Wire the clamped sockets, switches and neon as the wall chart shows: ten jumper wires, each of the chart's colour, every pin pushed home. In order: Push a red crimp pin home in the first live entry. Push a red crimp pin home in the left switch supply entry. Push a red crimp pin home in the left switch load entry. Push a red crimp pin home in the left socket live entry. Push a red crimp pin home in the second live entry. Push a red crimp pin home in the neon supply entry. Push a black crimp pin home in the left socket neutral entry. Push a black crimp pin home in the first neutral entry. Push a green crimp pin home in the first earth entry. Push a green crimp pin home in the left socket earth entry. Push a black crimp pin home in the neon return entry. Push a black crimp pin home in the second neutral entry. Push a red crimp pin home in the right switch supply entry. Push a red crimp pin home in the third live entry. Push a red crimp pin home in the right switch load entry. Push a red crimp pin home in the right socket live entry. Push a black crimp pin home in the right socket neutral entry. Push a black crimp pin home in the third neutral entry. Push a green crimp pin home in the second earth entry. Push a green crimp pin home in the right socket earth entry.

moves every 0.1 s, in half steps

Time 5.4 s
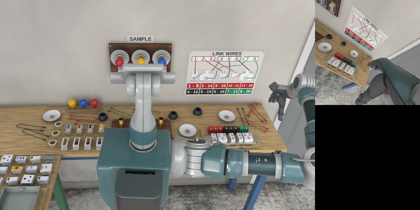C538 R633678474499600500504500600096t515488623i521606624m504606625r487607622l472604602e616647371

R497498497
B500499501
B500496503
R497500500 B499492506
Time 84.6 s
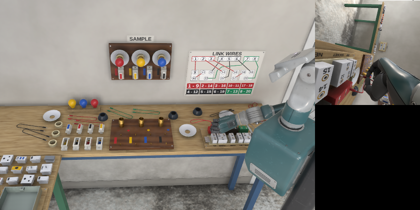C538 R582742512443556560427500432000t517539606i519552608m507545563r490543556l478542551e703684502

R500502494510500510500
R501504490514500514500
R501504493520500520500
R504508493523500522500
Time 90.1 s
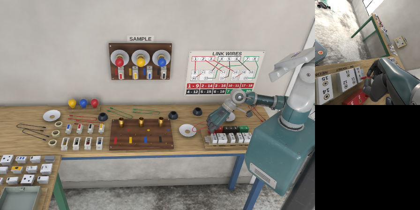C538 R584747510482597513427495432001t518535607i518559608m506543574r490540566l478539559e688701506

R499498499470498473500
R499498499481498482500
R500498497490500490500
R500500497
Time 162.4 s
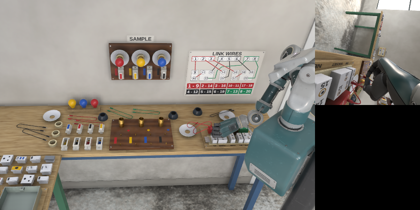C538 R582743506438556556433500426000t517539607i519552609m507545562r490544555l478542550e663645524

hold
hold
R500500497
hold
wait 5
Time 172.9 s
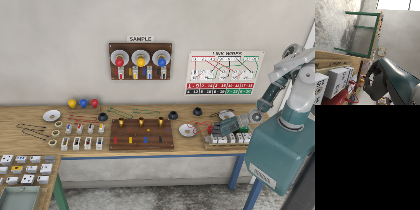C538 R582740505438556556433500426000t517539607i519552609m507545562r490544555l478542550e664643523

R500468494
R499474496
R500482497
R500490497
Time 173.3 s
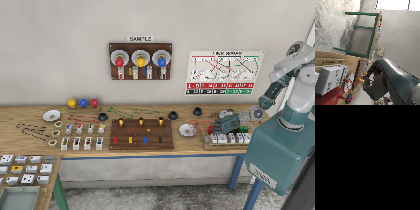C538 R582735505438556555433500426000t517539607i519552609m507545562r490544555l478542550e667639522

hold
hold
hold
hold
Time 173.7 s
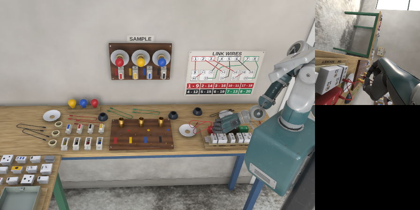C538 R582735505438556555433500426000t517539607i519552609m507545562r490544555l478542550e668639521

hold
hold
hold
hold
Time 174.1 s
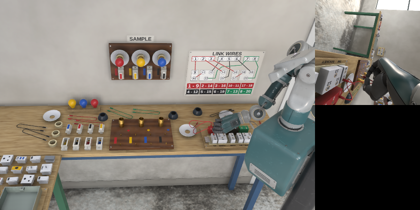C538 R582735505438556555433500426000t517539607i519552609m507545562r490544555l478542550e668639521

hold
hold
R500490497
R500480497e508486491
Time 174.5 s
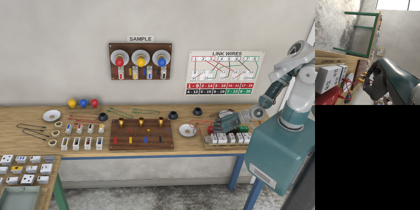C538 R582734505438556555433500426000t517539607i519552609m507545562r490544555l478542550e668638521

R499472496e510476490
R499470496e513474487
R499474496
R500482497
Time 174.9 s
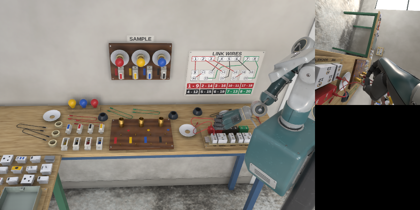C538 R582728505438556555433500426000t517539607i519552609m507545562r490544555l478542550e670633519

R499490499
hold
hold
R499498496
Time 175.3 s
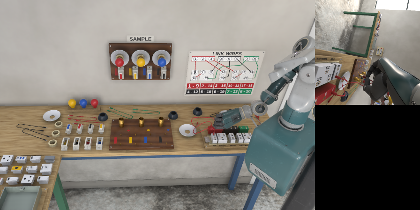C538 R582728505438556555433500426000t517539607i519552609m507545562r490544555l478542550e671632518

hold
hold
hold
hold
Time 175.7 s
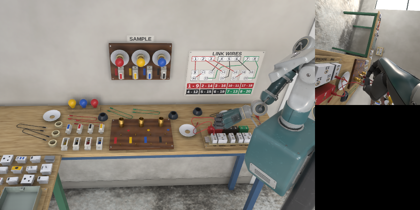C538 R582727505438556555433500426000t517539607i519552609m507545562r490544555l478542550e671632518

hold
hold
hold
hold
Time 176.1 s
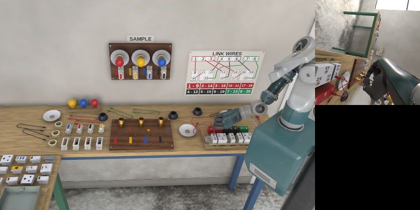C538 R582727505438556555433500426000t517539607i519552609m507545562r490544555l478542550e671632518

hold
hold
hold
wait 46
R500498497
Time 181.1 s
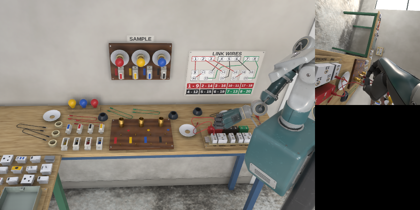C538 R582727505438556555433500426000t517539607i519552609m507545562r490544555l478542550e671632518

R503498497e521508496
R506496497499500501500e535514493
R508494500e548520488
R508494500499498501500e554524485
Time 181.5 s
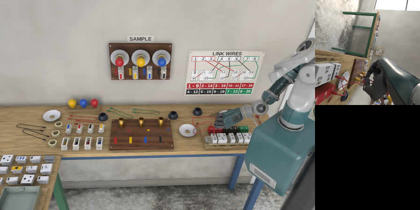C538 R583727506438556555433499426000t517539607i519552609m507545562r490544555l478542550e676634517

R510494499e561530481
R513494498499498501500e569538475
R513494498499496501500e578550470
R513496498e579558465
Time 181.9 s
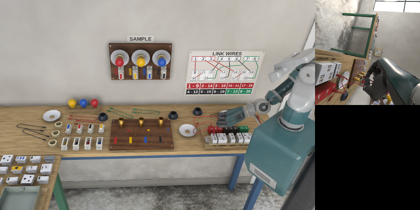C538 R586726506436556553435497424000t517539607i519552609m507545562r490544555l478542550e690641512

R511498497500498503500e576566463
R510500496500498503500e573578457
R507500496501498501500e569590450
R504502496503498500500e560598447
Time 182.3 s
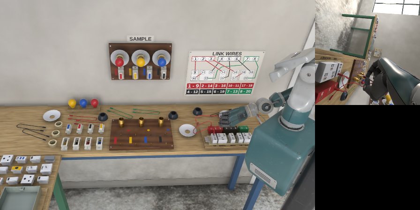C538 R589726506434555552436496423000t517539607i519552609m507545562r490544555l478542550e704656504

R501506496e551604446
R497508494501500499500e538612445
R493508496e525612446
R489508494503502500500e512608448
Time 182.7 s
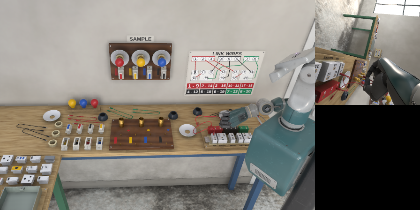C538 R589727506434554552437498423000t517539607i519552609m507545562r490544555l478542550e713678493

R487512496504502499500e500602452
R484510496503502497500e491596455
R484508499500504497500e481588459
R483508497500504497500e479580462
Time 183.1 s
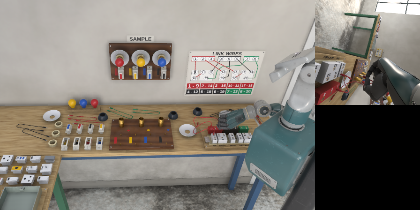C538 R587729506436554554435499424000t517539607i519552609m507545562r490544555l478542550e710700483

R483508497500504497500e474572466
R483506497e473560470
R484504496499502499500e474550475
R487502496499502499500e477540480
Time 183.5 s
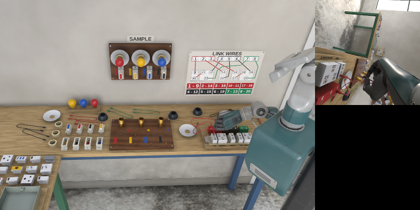C538 R583731506438556555434500425000t517539607i519552609m507545562r490544555l478542550e704714477

R489500497e482532485
R491500497501502499500e487520490
Re494510494
hold
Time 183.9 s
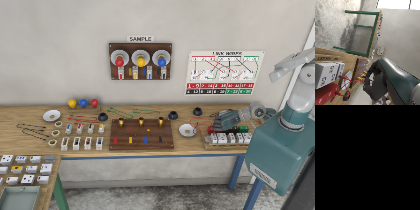C538 R582731506439556556433501426000t517539607i519552609m507545562r490544555l478542550e701719474

hold
hold
hold
hold
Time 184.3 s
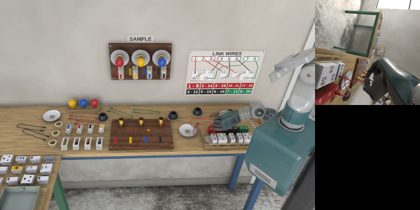C538 R582731506439556556433501426000t517539607i519552609m507545562r490544555l478542550e701719474

hold
R500514497
R501528499
R501540499499500501500
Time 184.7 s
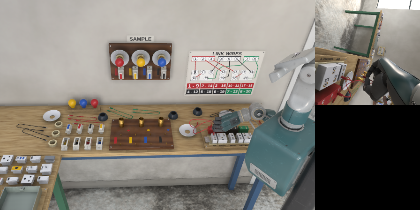C538 R582734506439556556433501426000t517539607i519552609m507545562r490544555l478542550e701719473

R503546497
R503538497
R501526499
R499514499
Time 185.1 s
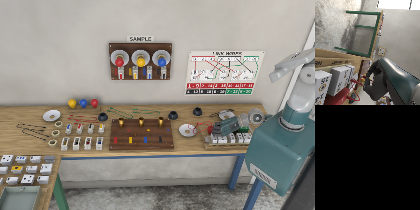C538 R582742506439556556433500426000t517539607i519552609m507545562r490544555l478542550e702720470

R499504499
hold
hold
hold
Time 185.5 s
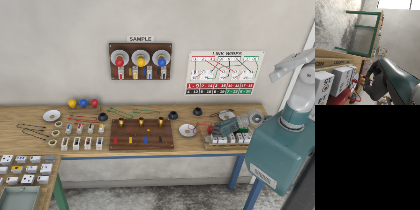C538 R582743506439556556433500426000t517539607i519552609m507545562r490544555l478542550e702720470

hold
hold
hold
hold
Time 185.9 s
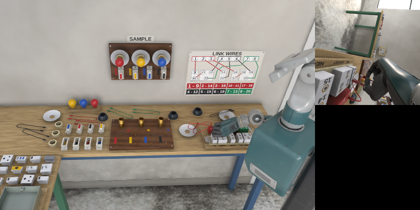C538 R582743506439556556433500426000t517539607i519552609m507545562r490544555l478542550e702720470

hold
hold
hold
hold
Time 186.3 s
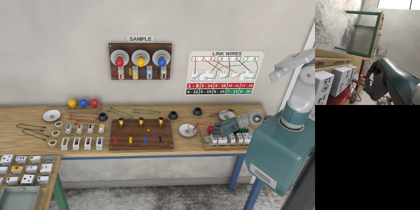C538 R582743506439556556433500426000t517539607i519552609m507545562r490544555l478542550e702720470

hold
hold
hold
hold
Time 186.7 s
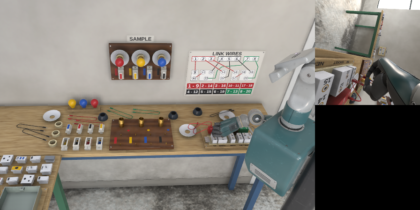C538 R582743506439556556433500426000t517539607i519552609m507545562r490544555l478542550e702720470

hold
hold
hold
hold
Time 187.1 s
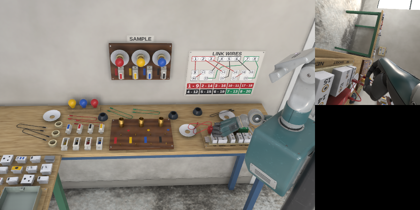C538 R582743506439556556433500426000t517539607i519552609m507545562r490544555l478542550e702720470

hold
hold
hold
hold
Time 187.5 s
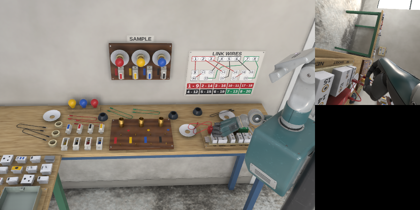C538 R582743506439556556433500426000t517539607i519552609m507545562r490544555l478542550e702720470

hold
hold
hold
hold
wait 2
